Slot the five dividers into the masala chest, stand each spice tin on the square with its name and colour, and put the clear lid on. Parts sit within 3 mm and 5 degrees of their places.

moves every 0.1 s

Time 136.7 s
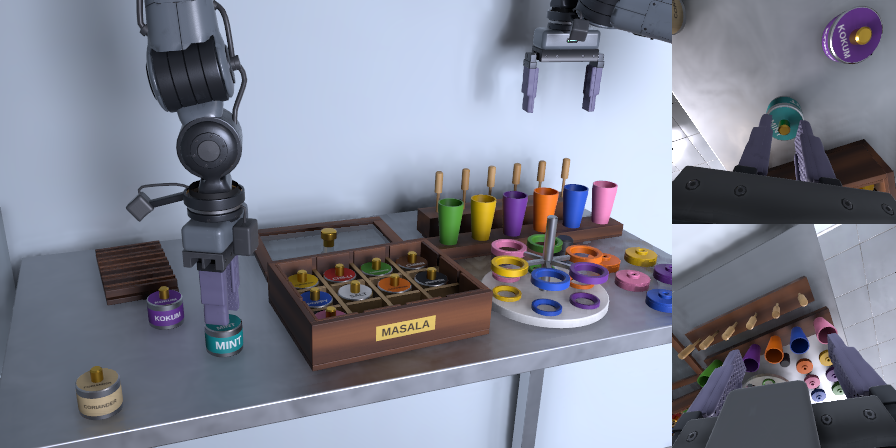C521 R590568551500600500600500508094e652538491 L461609445500600500520500598028e450465453

L500504500
hold
L500500500500500500472
hold
hold
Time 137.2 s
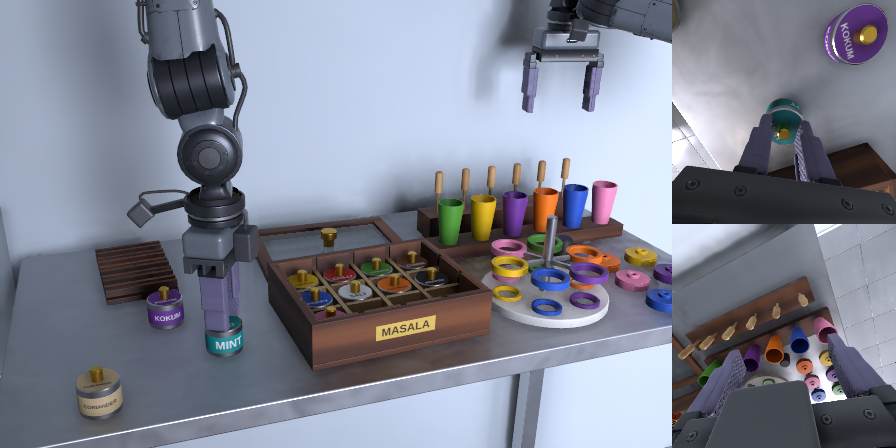C521 R590568551500600500600500508094e652538491 L461610445500600500520500598028e450466453

hold
hold
hold
hold
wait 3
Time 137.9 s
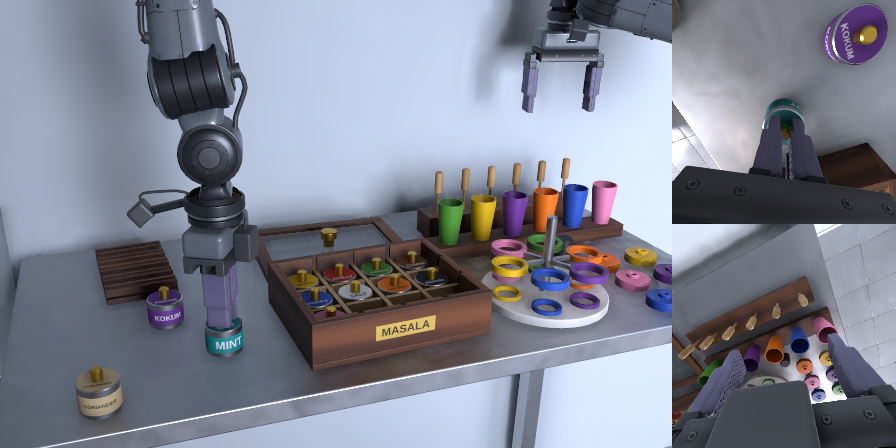C521 R590568551500600500600500508094e652538491 L461610445500600500520500598012e450466453

L500488500
L501474500500501500500
L503463500500502500500
L509458501500502500500
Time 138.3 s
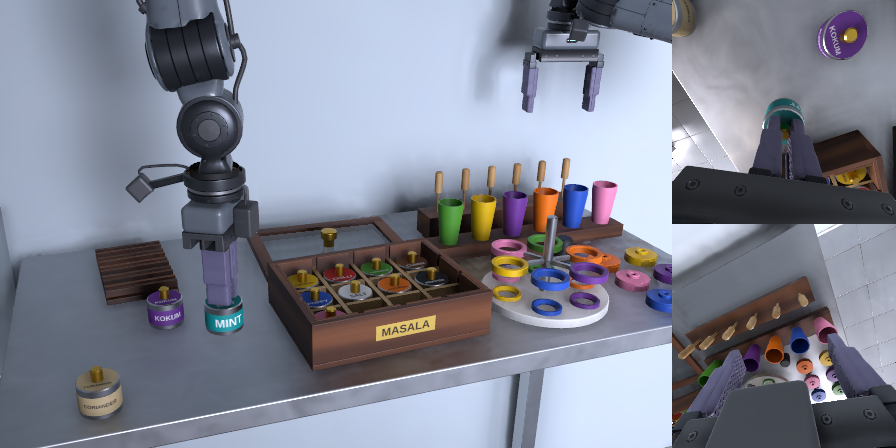C521 R590568551500600500600500508094e652538491 L462600445500600500522500598012e449456456

L523465502500502500500
L538476502500502500500e501484502
L547488502500502500500
L548496503500502500500
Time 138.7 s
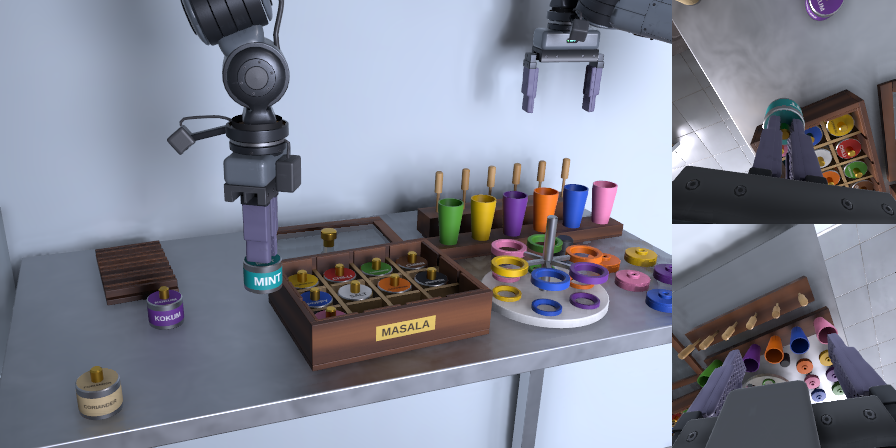C521 R590568550500600500600500508094e652538491 L477589446500600500525500597012e449448458

L550500502500502499500
L550501503500502499500
L548501503500502500500
L544502502500502500500
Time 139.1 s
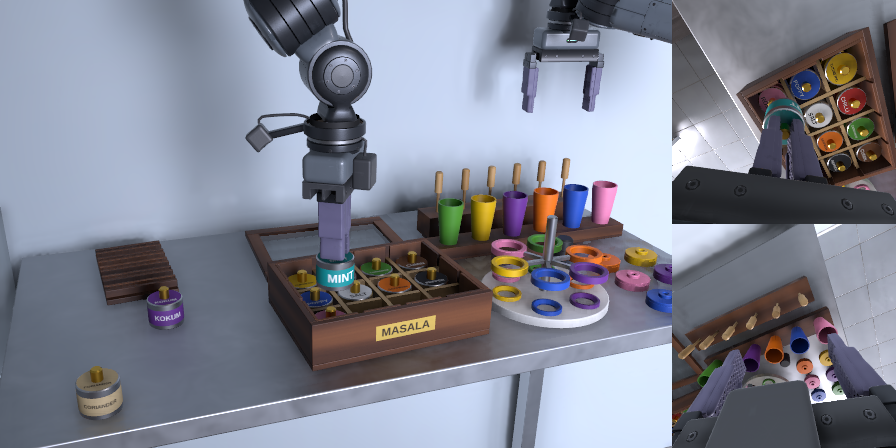C521 R590568551500600500600500508094e652538491 L498589448500600500528500596012e449458454

L531507501500502500500
L516513501
L506510501
L502503500
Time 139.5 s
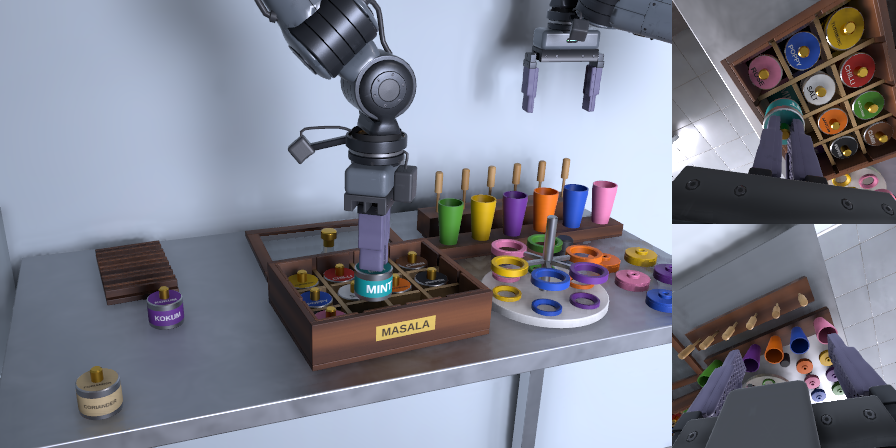C521 R590568551500600500600500508094e652538491 L507593448500600500529500596012e451468451

hold
hold
L500514500500501500500
L499528500
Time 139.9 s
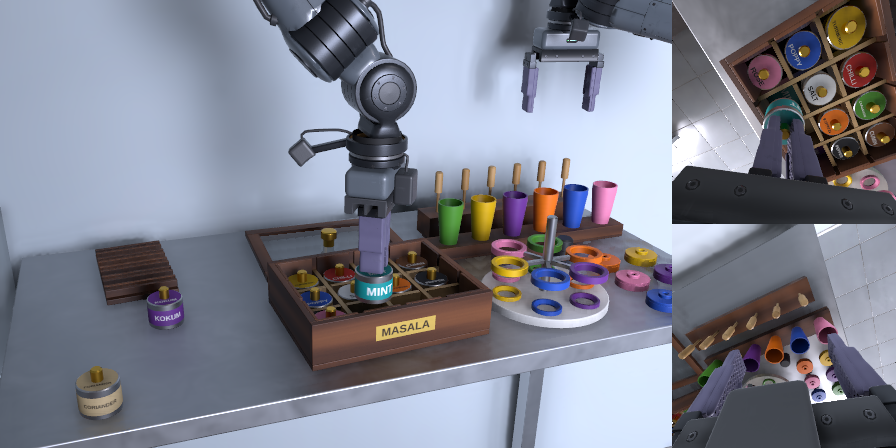C521 R590568551500600500600500508094e652538491 L507593448500600500530500596012e451470451

L500531500
L499527500
L499519500
L500510501500500500510
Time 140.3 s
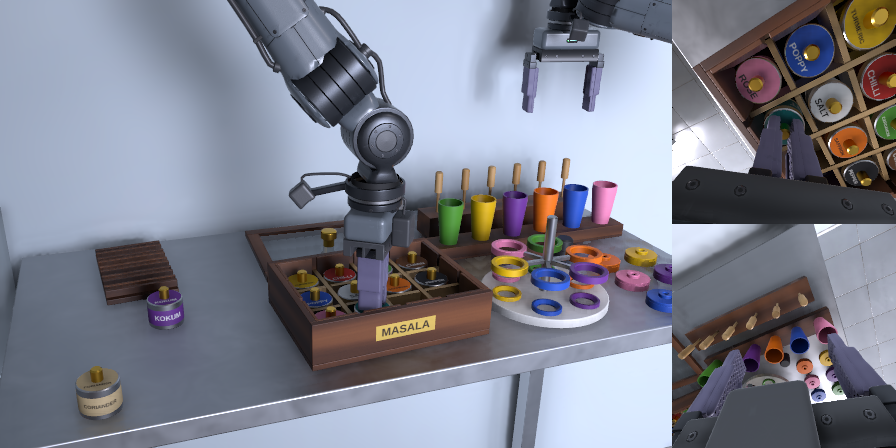C521 R590568550500600500600500508094e652538491 L507606448500600500530500595012e454479449

L499504500500500500507
L500502500
hold
hold
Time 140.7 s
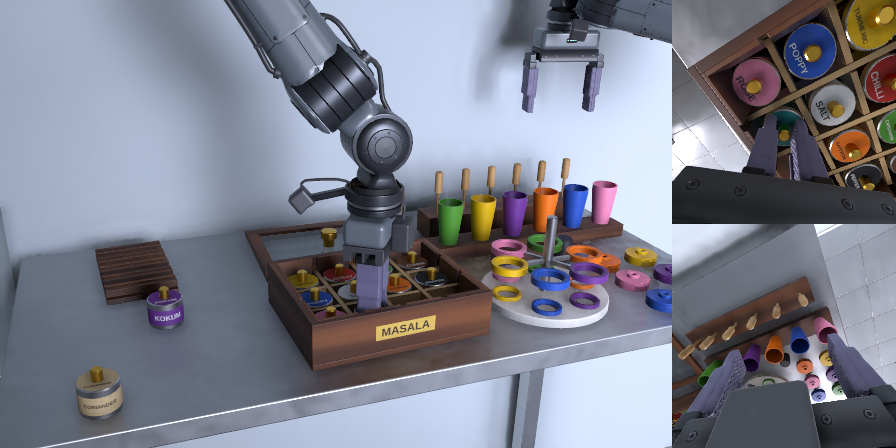C521 R590568551500600500600500508094e652538491 L507608448500600500530500595019e454480449

hold
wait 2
L500487500500500500513
L497474499
L483471493
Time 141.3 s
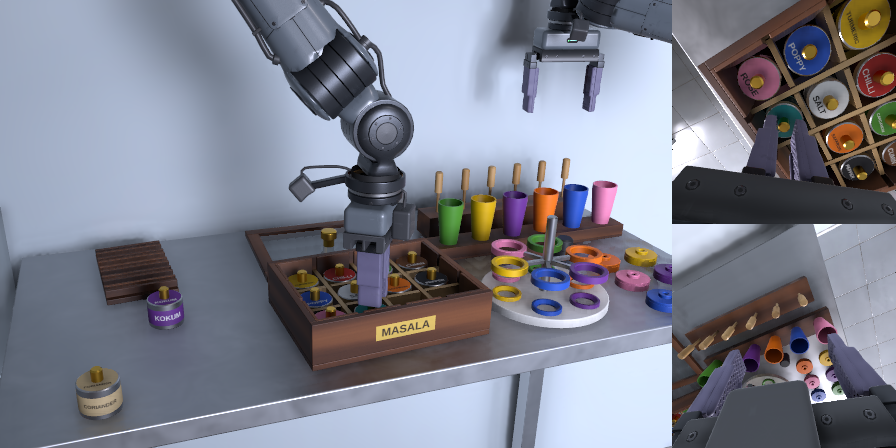C521 R590568551500600500600500508094e652538491 L507602448500600500530500595019e452475450

L469476486500501500500
L459486482
L454496480500501500500
L452500479500502500500
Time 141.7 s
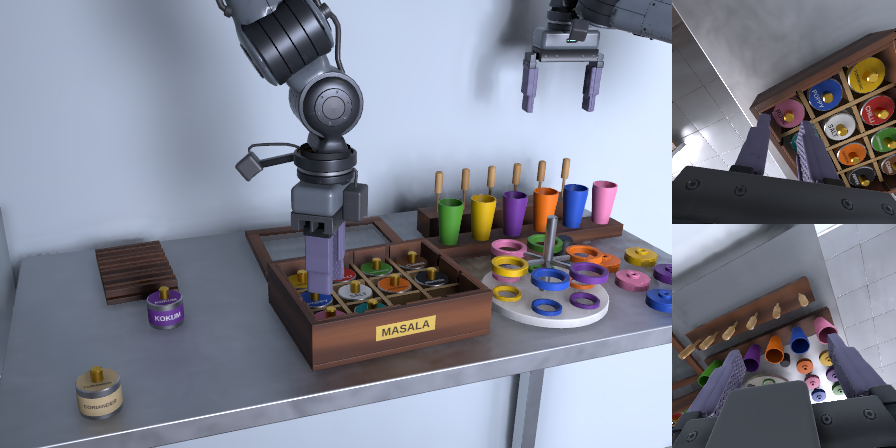C521 R590568551500600500600500508094e652538491 L493596442500600500531500595031e450462453

L451500479
L451500479500501500500
L452500479500501500500
L452500479500501500500
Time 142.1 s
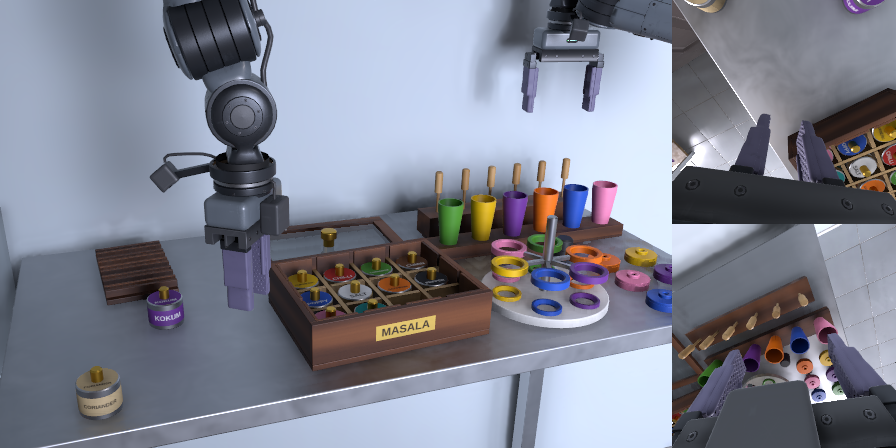C521 R590568551500600500600500508094e652538491 L469596431500600500533500594031e449457454

L452500479500501500500
L452500479500501500500
L452501479500501500500
L453501480500501500500
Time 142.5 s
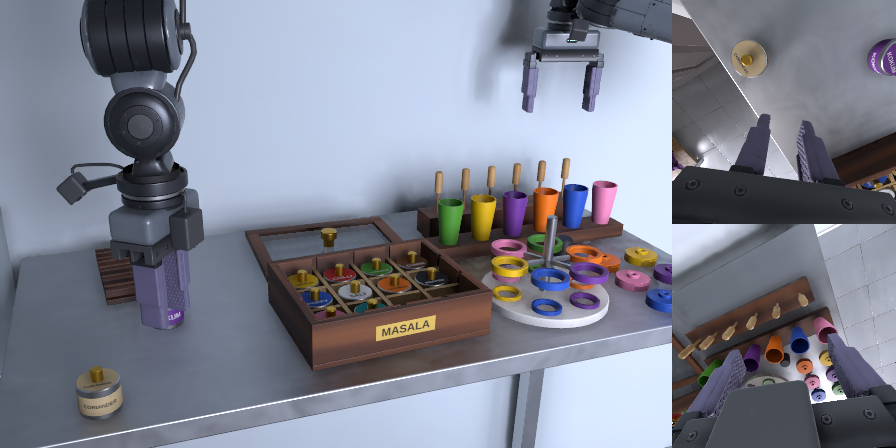C521 R590568551500600500600500508094e652538491 L450596422501600500535500594031e450458453

L456501481500502500500
L466505485
L479509490500501501500
L491507496
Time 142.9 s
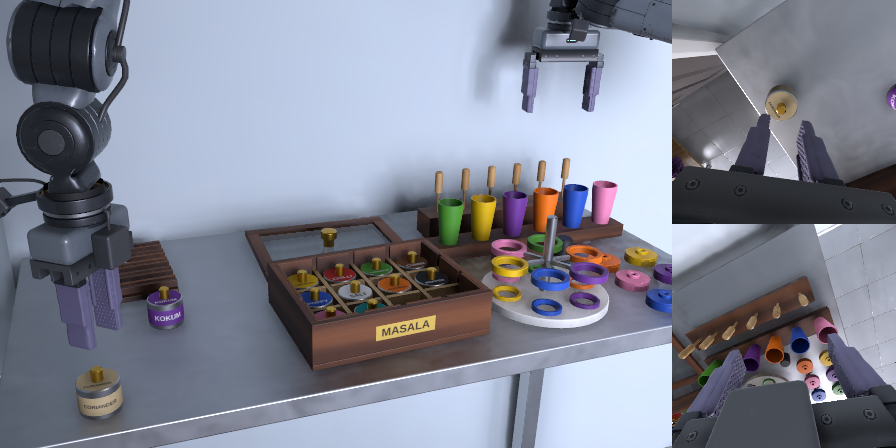C521 R590568550500600500600500508094e652538491 L433598415501600500537500593031e450464450

L497502499
hold
hold
L500513500500500500497
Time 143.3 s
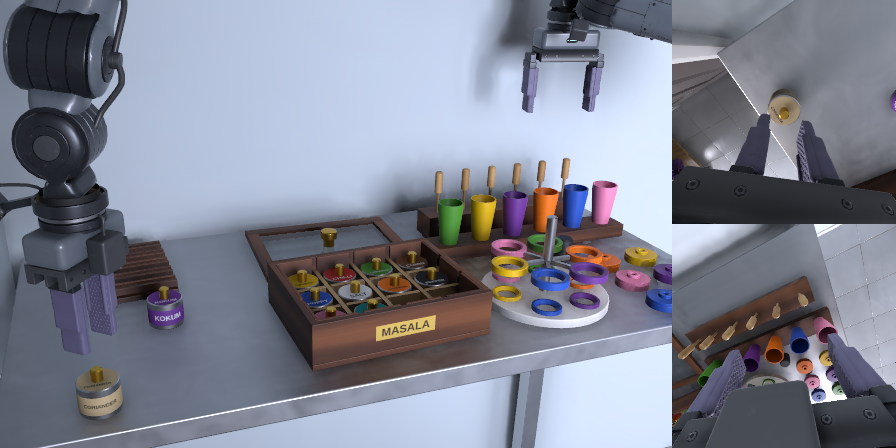C521 R590568551500600500600500508094e652538491 L432599414500600500537500593031e451465449

L500526500
L502527501
L500521500
L499511500
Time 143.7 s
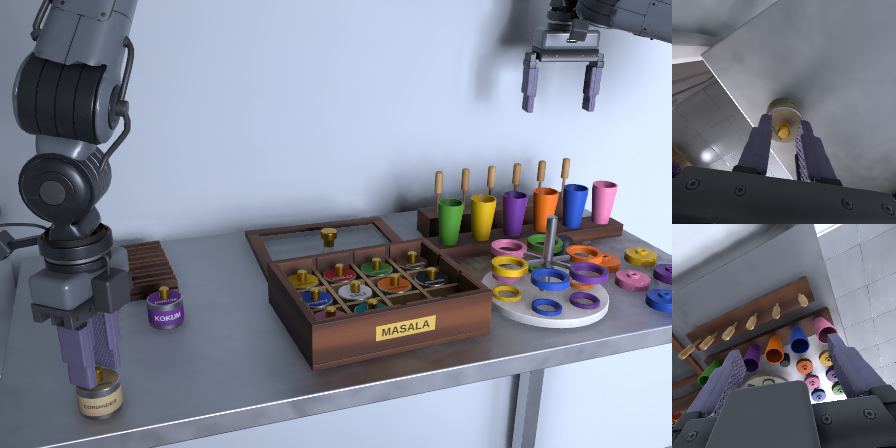C521 R590568551500600500600500508094e652538491 L432609414501600500537500593028e453474446

hold
hold
L500500500500500500472
L500501500
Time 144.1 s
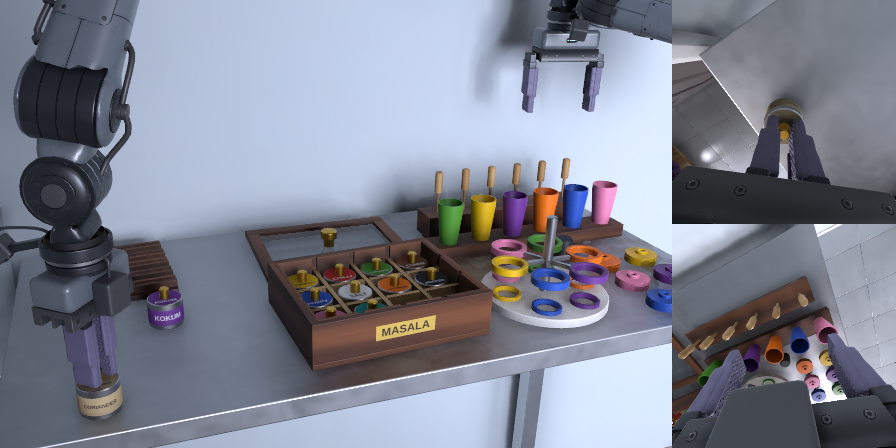C521 R590568551500600500600500508094e652538491 L432610414500600500537500593012e453474445

hold
hold
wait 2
L500488500
L501473501
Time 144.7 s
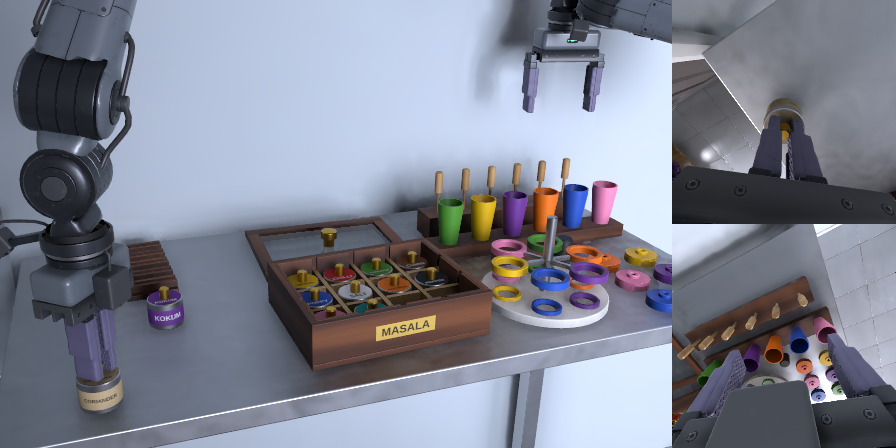C521 R590568550500600500600500508094e652538491 L432606414500600500537500593012e452473446

L503460502
L510456505500499500500
L525464510
L539479516
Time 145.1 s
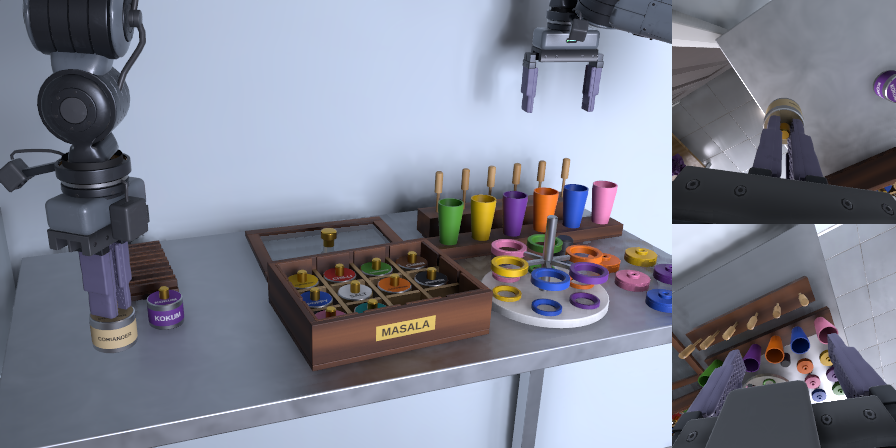C521 R590568550500600500600500508094e652538491 L440590418500600500536500593012e449456454

L547491520
L548497521
L548500520
L548501520500499499500
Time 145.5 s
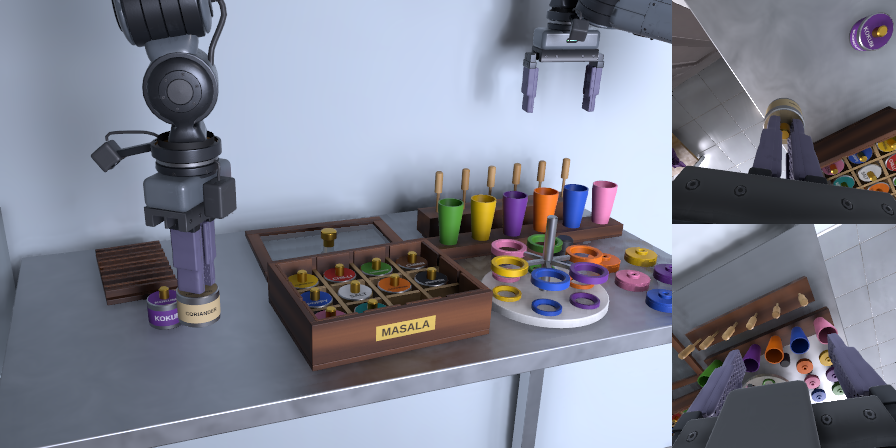C521 R590568550500600500600500508094e652538491 L461589427500600500536500593012e449451457

L548500520
L548500520
L549500521
L548500520500499500500
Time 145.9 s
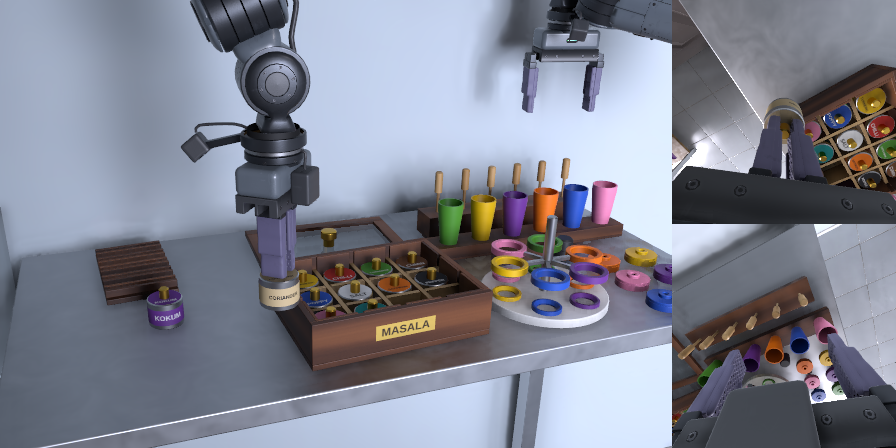C521 R590568551500600500600500508094e652538491 L480589435500600500535500594012e449452457

L548500520
L549500521
L548500520
L547501520
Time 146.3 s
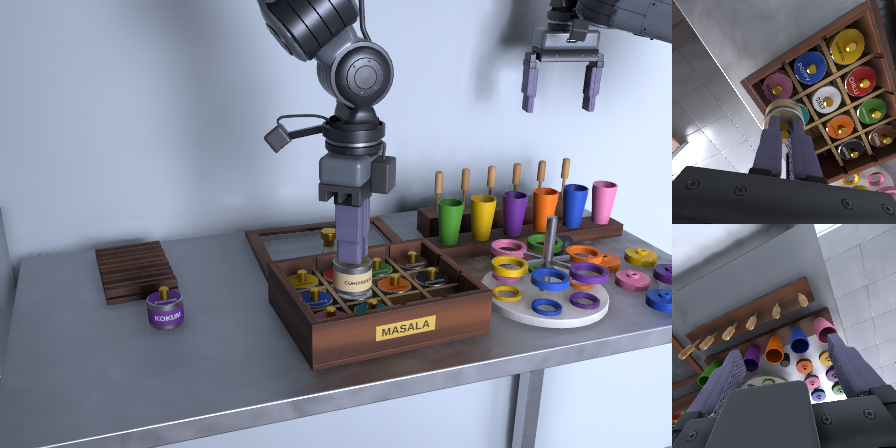C521 R590568551500600500600500508094e652538491 L503589446500600500535500594012e450460454

L547504520500499500500
L544508518
L531509513
L517507507
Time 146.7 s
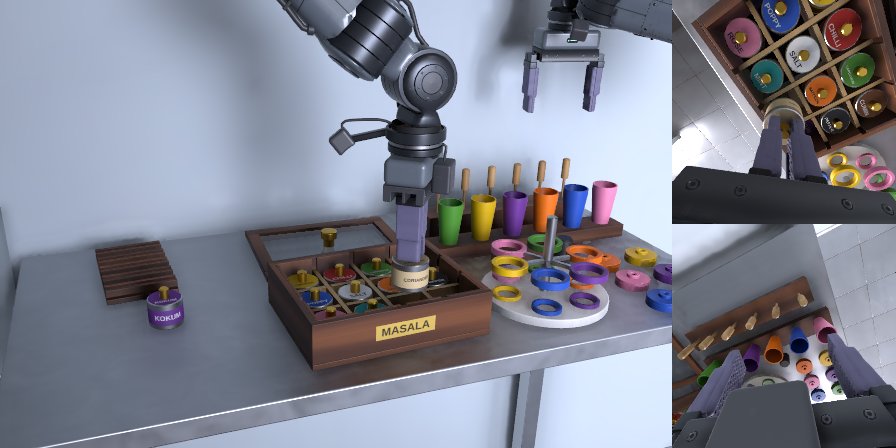C521 R590568551500600500600500508094e652538491 L520592453500600500534500594012e452475449

L506504503
hold
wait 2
L500500500
L500502500
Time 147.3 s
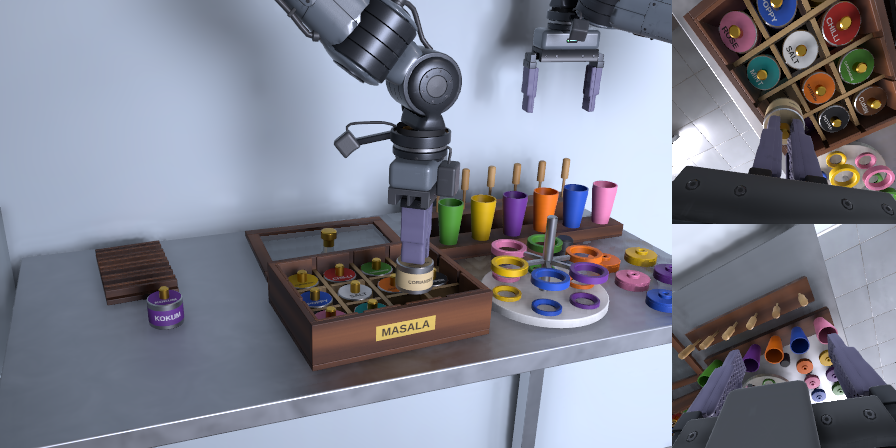C521 R590568551500600500600500508094e652538491 L520593453500600500534500594012e453477449

L500514500
L500526500e506519500
L501530500
L500528501
